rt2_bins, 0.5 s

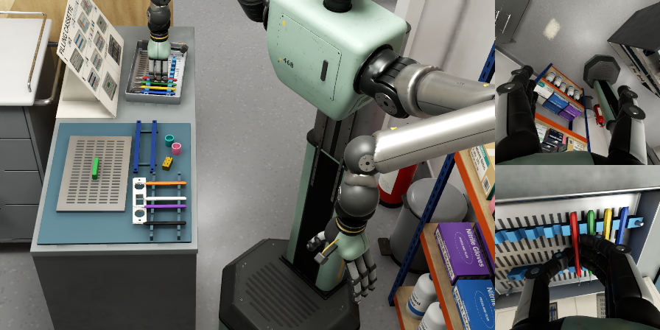R 105 -647 35, 9 9 -99, 69 72 12, 10, tips 0 -15 145, 23 13 147, 0 13 146, -23 12 146. L 421 397 351, 0 0 -100, 0 -100 0, 126, tips 0 76 145, 23 -74 147, 0 -74 147, -23 -74 147. Base. Camera 1143 795 1487, -50 -47 -73, -74 67 6

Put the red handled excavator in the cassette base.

0 135 138 153 128 128 128 232 128 128 129 128 128 128 128 128 128 128 129 128 128 128 128 128 128 128 0 128 128 128 128 128 128 128 128 128 128 128 128 128 128 128
